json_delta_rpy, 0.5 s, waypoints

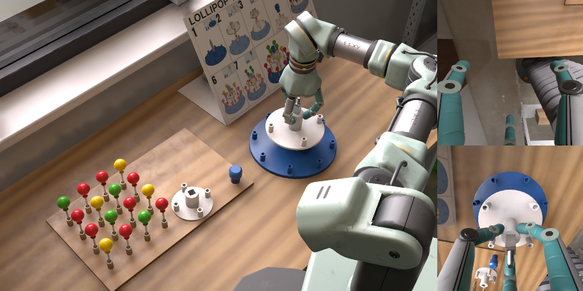R 229 -674 871, 0 0 -100, -72 70 0, 25, tips 0 -20 146, 19 10 145, -18 10 145. L 415 180 1103, 0 0 -100, 0 -100 0, 142, tips 0 82 147, 71 -41 147, -71 -41 147. Base. Camera 87 348 1887, 21 -64 -74, -95 -31 0

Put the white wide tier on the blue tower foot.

{"right": {"position": {"x": -0.6, "y": 0.4, "z": -13.2}, "rotation": {"roll": 0.0, "pitch": -0.2, "yaw": 0.0}, "grip": 0.22, "thumb": {"thumb_x": 0.0, "thumb_y": -3.5, "thumb_z": 0.4}, "index": {"index_x": 2.7, "index_y": 1.7, "index_z": 0.2}, "middle": {"middle_x": -3.0, "middle_y": 1.7, "middle_z": 0.3}}, "left": {"position": {"x": -0.2, "y": 0.3, "z": 0.2}, "rotation": {"roll": -0.1, "pitch": 0.0, "yaw": 0.0}}}
